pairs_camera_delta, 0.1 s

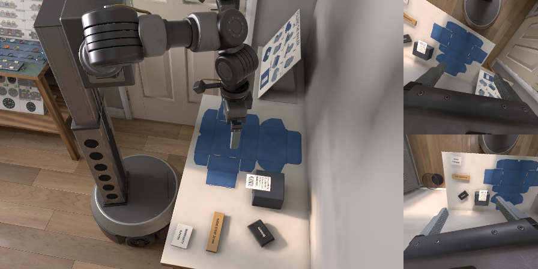R 78 -20 907, 0 65 76, -10 -76 65, 110. L 77 -365 1181, 0 65 76, -10 -76 64, 110. Base. Camera 1156, 0 -65 -76

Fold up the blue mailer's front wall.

R: position x=+3 y=-1 z=+1 rotation rx=-0.1 ry=-0.1 rz=+0.1 | L: position x=+3 y=-1 z=+2 rotation rx=-0.1 ry=-0.1 rz=+0.1 | base forward=+0 left=+0 turn_left=-6.2
